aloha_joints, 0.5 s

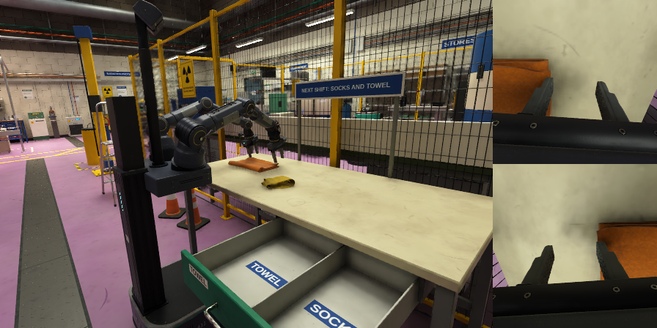R joints -10 77 -4 41 -22 52 -72, 719 -92 869, 25 0 -97, -97 -1 -25, 56. L joints -3 72 2 47 -29 50 -73, 715 153 869, 25 0 -97, 97 1 25, 56. Torso joints 568. Base. Camera -467 -1253 1249, 60 76 -24, 78 -63 -5
[-0.047, 1.257, 0.029, 0.816, -0.504, 0.876, -1.266, 0.51, -0.176, 1.336, -0.076, 0.720, -0.384, 0.911, -1.251, 0.51, 0.568, 0.000, 0.000, 0.000]

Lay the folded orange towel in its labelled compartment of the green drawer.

[-0.064, 1.181, 0.024, 0.889, -0.481, 0.926, -1.204, 0.51, -0.200, 1.252, -0.085, 0.811, -0.367, 0.948, -1.184, 0.51, 0.568, 0.000, 0.000, 0.000]
